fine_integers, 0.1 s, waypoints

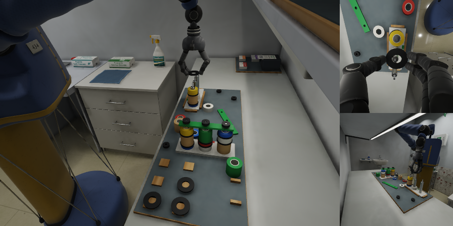R 804 37 200, -1 -1 -100, -91 41 1, 49, tips 0 -37 176, 15 35 178, -15 34 178. Camera 561 -896 600, 9 82 -56, 98 -16 -8
80355,3710,19952,16945,-26255,12,4889,0,-3688,17619,1517,3529,17799,-1517,3372,17767

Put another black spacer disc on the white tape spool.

81086,4929,19184,16976,-26357,45,3457,0,-2714,17386,1517,2651,17618,-1517,2711,17630
